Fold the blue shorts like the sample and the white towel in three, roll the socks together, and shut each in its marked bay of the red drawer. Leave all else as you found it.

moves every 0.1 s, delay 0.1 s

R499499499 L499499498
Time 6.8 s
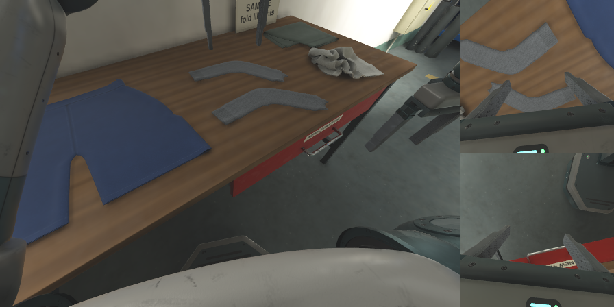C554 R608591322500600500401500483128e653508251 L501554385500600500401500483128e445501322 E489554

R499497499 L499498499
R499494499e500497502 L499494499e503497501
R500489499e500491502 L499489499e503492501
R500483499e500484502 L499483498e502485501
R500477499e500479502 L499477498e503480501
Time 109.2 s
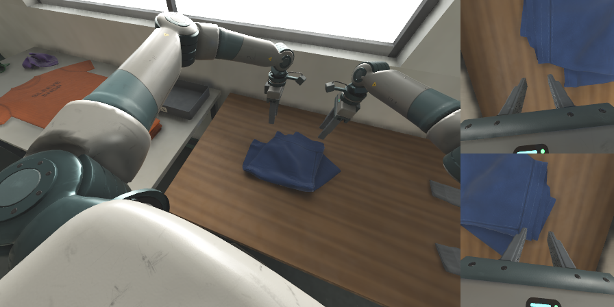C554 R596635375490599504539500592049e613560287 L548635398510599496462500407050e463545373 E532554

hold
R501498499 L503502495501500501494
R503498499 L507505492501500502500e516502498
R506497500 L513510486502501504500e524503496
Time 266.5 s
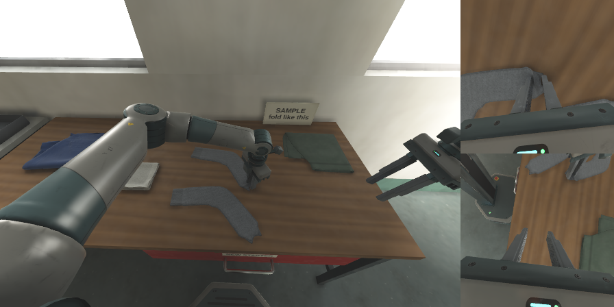C546 R603608316458591502505500600046e663551236 L520660356498600506544506410023e441568343 E502546

L498501500501500501490
L499501499500500501493
L499502499500499500494
L499502499500499500495
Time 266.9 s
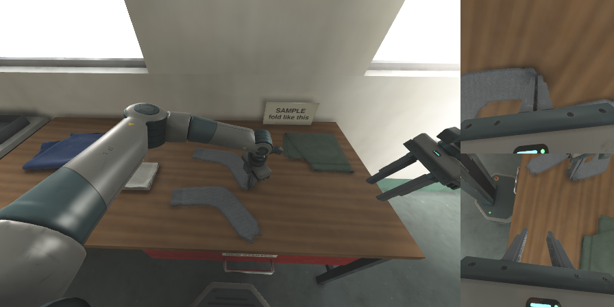C546 R603608316458591502505500600046e663551236 L520660357497600506544507411005e441568343 E502546

hold
L499501499
hold
hold
L499502499
hold
hold
L499501499
hold
hold
L499502499
hold
hold
L499501499
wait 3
L501487494
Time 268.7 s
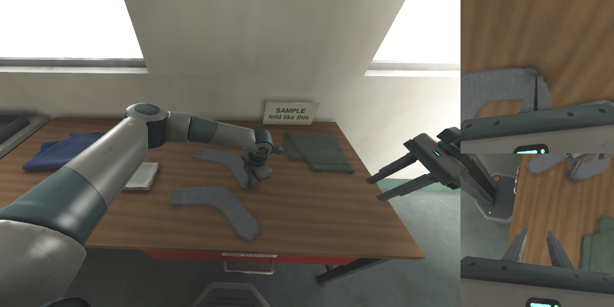C546 R603608316458591502505500600046e663551236 L520660357497600506545507411003e441568343 E502546

L503475489500501500500
L505463485
L505461484
L504471488499500500500
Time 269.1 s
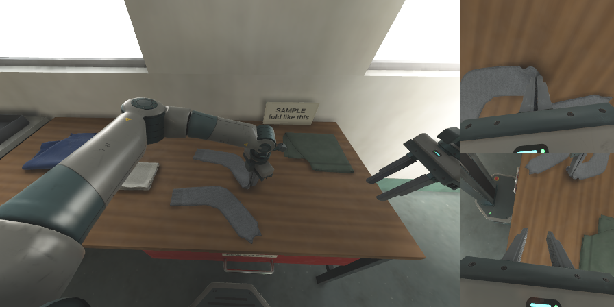C546 R603608316458591502505500600046e663551235 L522651353497600507544507410003e441562343 E502546

L502484493
hold
hold
hold
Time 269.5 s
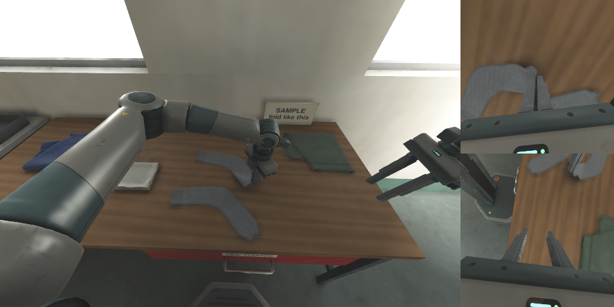C546 R603608316458591502505500600046e663551236 L523647351497600506544506410003e442560344 E502546

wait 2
L497492503501500500500
L494485508
L489474515502499501500
L485467520502498501500
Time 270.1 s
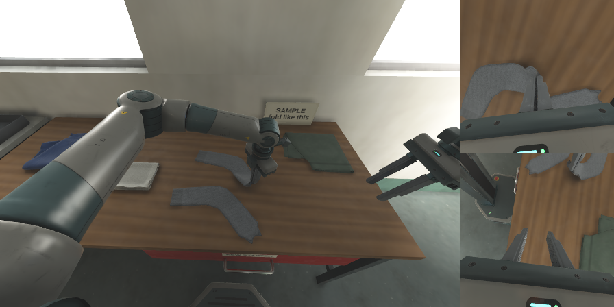C546 R603608316458591502505500600046e662551235 L522644353497600507544507410003e440558344 E502546

L482461523503498501500
L480459523503498501500
L480459522503498502500
L479458520503498502500
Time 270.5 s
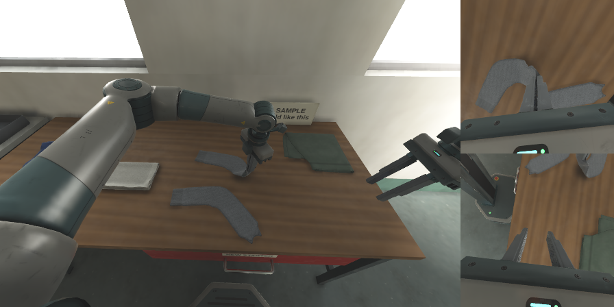C546 R603608316458591502505500600046e663551235 L516632361496599510546511412003e435549344 E502546

L478458518
L476458517503498502500
L475457514503498502500
L474457511503498502500
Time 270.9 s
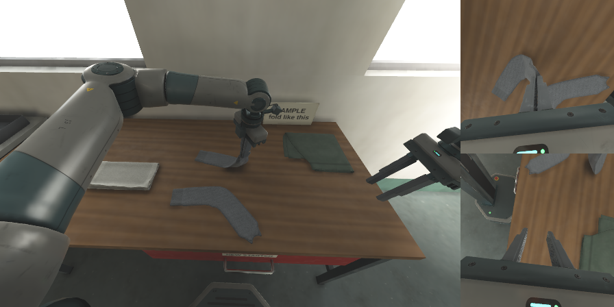C546 R603608316458591502505500600046e663551235 L509618367493599512547514413003e429540343 E502546

L473457507503498502500
L472457504503497502500
L472457502503497502500e481470492
L472457501503496502500
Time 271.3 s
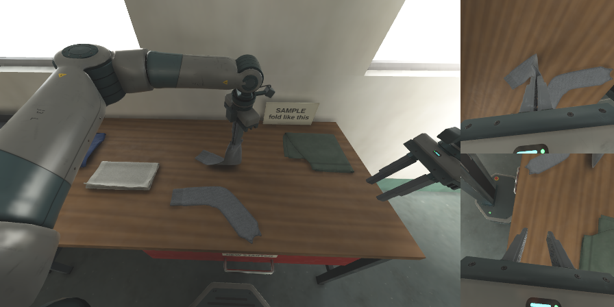C546 R603608316458591502505500600046e663551235 L500602370491598516550519415003e422531341 E502546

L471457500503496502500
L470457500503496502500
L469458500503496503500
L469459500503496503500
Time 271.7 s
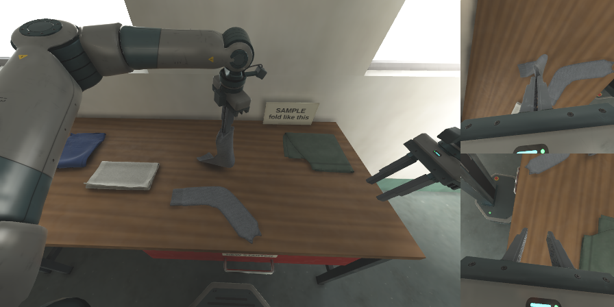C546 R603608316458591502505500600046e663551235 L492590371488598519552522418003e415522338 E502546

L469459499503496503500
L467460499503496502500
L465462499503496503500
L462465499504496503500
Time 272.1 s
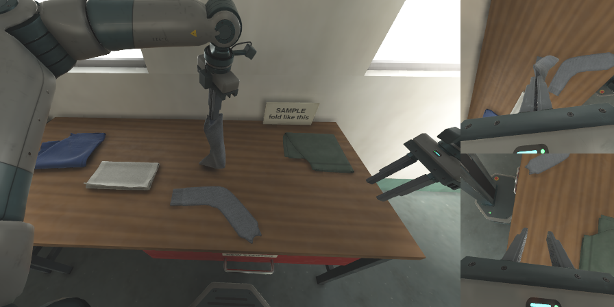C546 R603608316458591502505500600046e663551235 L480575371484596522556527421003e408514334 E502546

L459470498503496503500
L455475496503497502500
L454479492e464488480
L453482488e462482474
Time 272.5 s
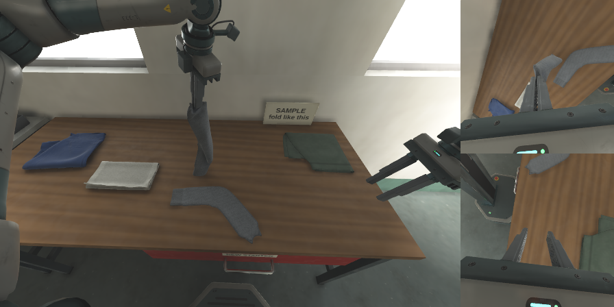C546 R603608316458591502505500600046e663551235 L468567371482595525558531424003e397510328 E502546

L453485484e462483472
L455489481e462491474
L462493482e468498479
L470496484
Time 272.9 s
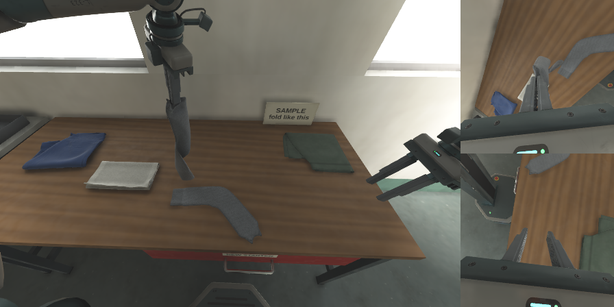C546 R603608316458591502505500600046e663551236 L453563366481595525558531425003e384506320 E502546

L482498489
L491498494
hold
L499499499
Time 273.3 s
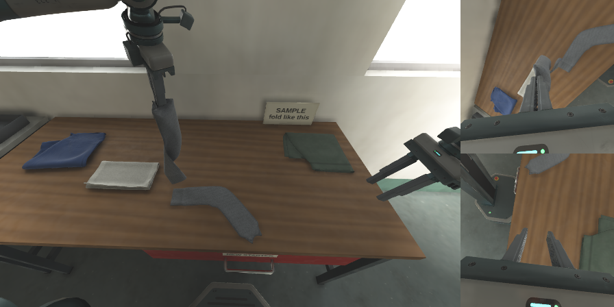C546 R603608316458591502505500600046e663551236 L447562363481595525558531424003e381506317 E502546

hold
hold
hold
hold
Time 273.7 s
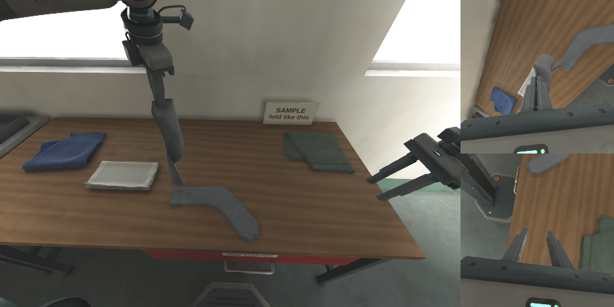C546 R603608316458591502505500600046e663551236 L447562363481595525558531424003e381506317 E502546

hold
L498500499
hold
hold
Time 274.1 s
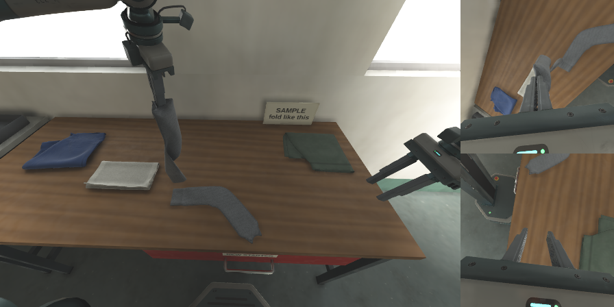C546 R603608316458591502505500600046e663551236 L447562363481595525558531424003e380506317 E502546

hold
hold
hold
hold
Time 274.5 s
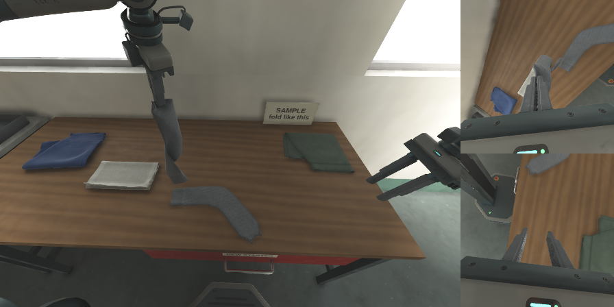C546 R603608316458591502505500600046e663551236 L447562363481595525558531424003e380506317 E502546

hold
hold
hold
hold
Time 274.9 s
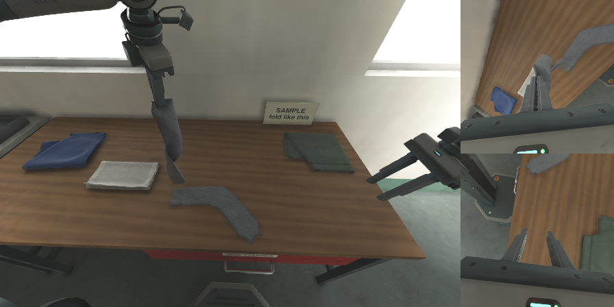C546 R603608316458591502505500600046e663551236 L447562363481595525558531424003e380506317 E502546

hold
hold
L503498504501503500500
L507497511502507501500
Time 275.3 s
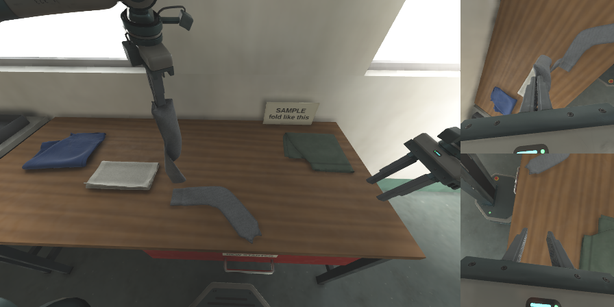C546 R603608316458591502505500600046e663551236 L447562363481595525558531424003e380506317 E502546

L513496520503512502500
L518496527504516502500
L520495532505519503500
L521496534505520503500
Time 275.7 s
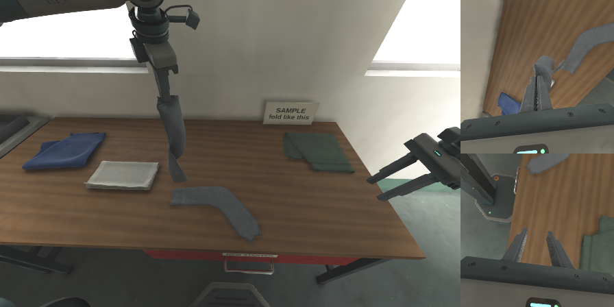C546 R603608316458591502505500600046e663551236 L453561372483594531543535417003e385507320 E502546

L521496535505521503500
L522497535505521503500
L522496535505521502500
L522497535505520502500
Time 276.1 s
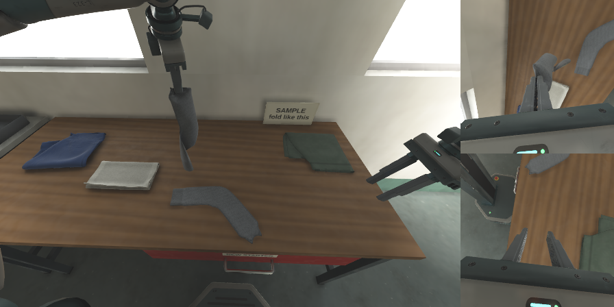C546 R603608316458591502505500600046e663551236 L460560382488592538524540412003e390508324 E502546

L522497536505520502500e516505511
L522497536506520503500
L522497535506521503500
L522498535506521503500
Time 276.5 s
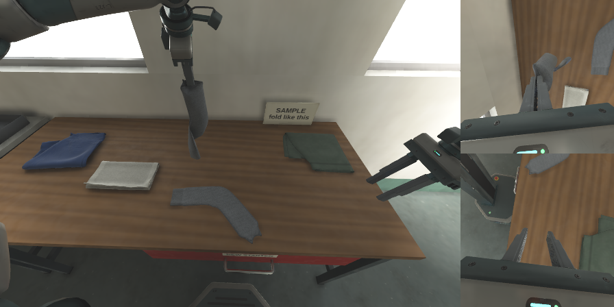C546 R603608316458591502505500600046e663551235 L468560394495589545502545411003e395510327 E502546

L522498536505521503500
L522498537506520503500
L522499537506520503500
L522499536506520503500
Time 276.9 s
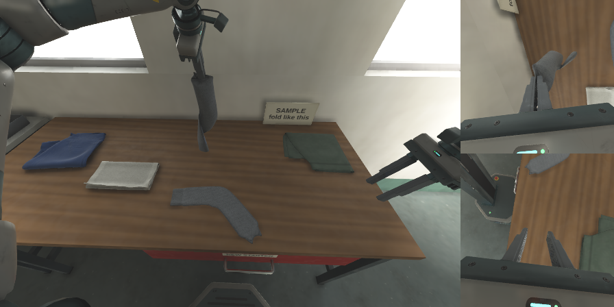C546 R603608316458591502505500600046e663551235 L476559406503587550480549415003e401513331 E502546

L522499537506520504500
L522500537507520504500
L522501537507520504500
L522502537507520504500
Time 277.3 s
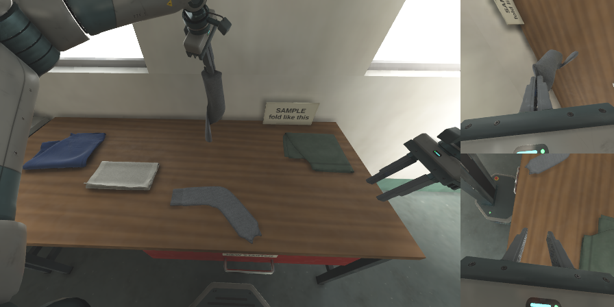C546 R603608316458591502505500600046e663551235 L484560421512583554457554428003e408517335 E502546

L521502537507520504500
L521502538507520504500
L521503538507520504500
L522503538507520504500
